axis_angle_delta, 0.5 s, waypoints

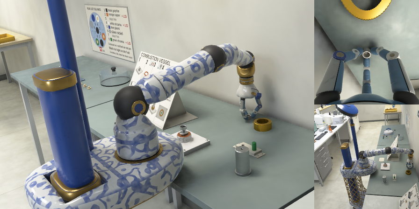R 682 117 21, 1 -1 -100, -71 71 -1, 22, tips 0 -19 147, 17 10 147, -17 10 147. Base. Camera -465 -1018 715, 49 80 -35, 82 -55 -12

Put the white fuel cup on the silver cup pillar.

position: 0.0 0.0 0.0; gripper: 0.2; thumb: 0.0 0.8 -0.3; index: -1.0 -0.6 -0.4; middle: 0.9 -0.5 -0.4
base: 0.0 0.0 0.0
